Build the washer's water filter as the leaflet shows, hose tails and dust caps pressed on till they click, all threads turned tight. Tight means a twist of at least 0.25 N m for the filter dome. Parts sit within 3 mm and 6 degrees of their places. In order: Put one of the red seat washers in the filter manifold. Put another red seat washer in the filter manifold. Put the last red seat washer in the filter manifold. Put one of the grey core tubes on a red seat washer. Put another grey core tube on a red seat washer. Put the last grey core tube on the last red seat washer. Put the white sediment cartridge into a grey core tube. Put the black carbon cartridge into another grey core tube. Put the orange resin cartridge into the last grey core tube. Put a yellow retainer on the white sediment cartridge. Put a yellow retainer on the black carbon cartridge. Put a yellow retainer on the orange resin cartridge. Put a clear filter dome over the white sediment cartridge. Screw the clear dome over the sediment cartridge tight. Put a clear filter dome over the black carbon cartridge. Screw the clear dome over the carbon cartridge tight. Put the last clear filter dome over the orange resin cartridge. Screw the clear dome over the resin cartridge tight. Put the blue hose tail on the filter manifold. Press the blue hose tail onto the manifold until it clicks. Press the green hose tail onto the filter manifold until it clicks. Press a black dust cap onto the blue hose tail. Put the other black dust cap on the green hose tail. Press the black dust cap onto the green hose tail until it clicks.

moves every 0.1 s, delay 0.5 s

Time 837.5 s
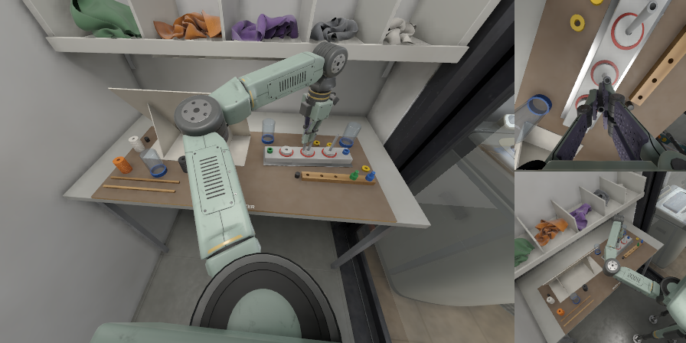C549 R544595374499600500542500409005e470551327 E505549

R498503498
R498503496
R501503496
R503503497
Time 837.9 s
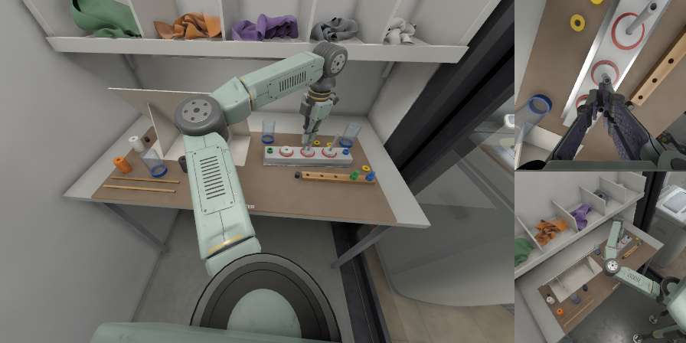C549 R544595375499600500542500409005e470551327 E505549

R504503499
R504503501
R504503503
R503503504
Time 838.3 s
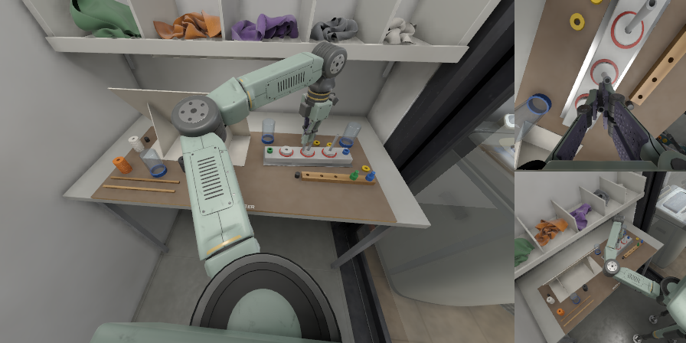C549 R543595374499600500542501409005e469551327 E505549

R501503504
R499503504
hold
R499503502
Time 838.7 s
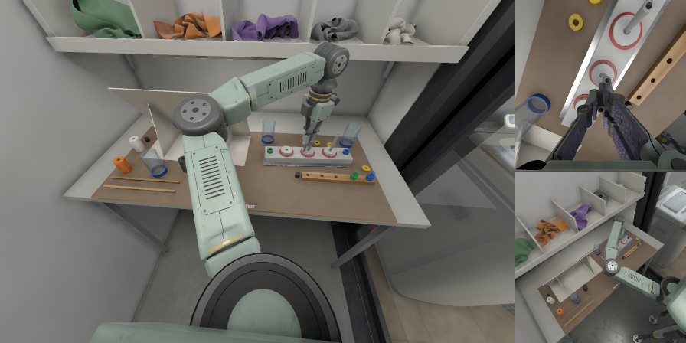C549 R545595374499600500543501410005e470551327 E505549

hold
hold
R498498500
R496493499
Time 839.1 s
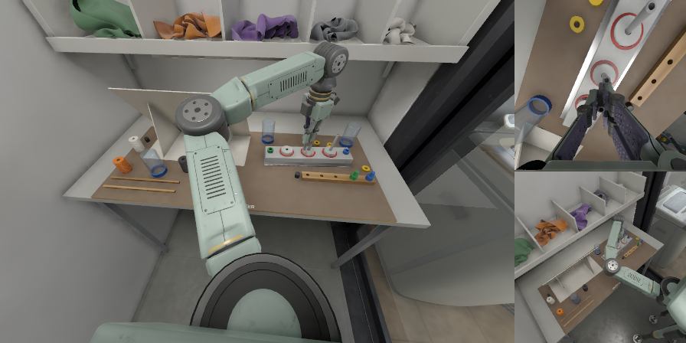C549 R545595375499600500542500409005e470551328 E505549

R489491499
R481493499
R477497500
R477498500
R477498499
